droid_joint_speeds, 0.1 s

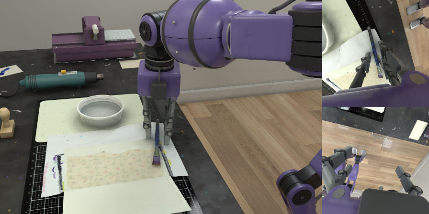R joints 116 106 -60 124 113 -98 49, 453 -295 262, 0 0 -100, 0 -100 0, 128. L joints 121 41 -89 84 -86 77 -36, 627 -48 39, 0 -1 -100, -97 26 0, 30. Torso joints 316. Camera 810 625 507, -23 -83 -50, -97 25 3

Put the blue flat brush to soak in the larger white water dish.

[0.00, 0.00, 0.00, 0.00, 0.00, 0.00, 0.00, 0.00, -0.03, -0.02, -0.01, -0.03, -0.03, -0.03, -0.01, 0.77, 0.000]
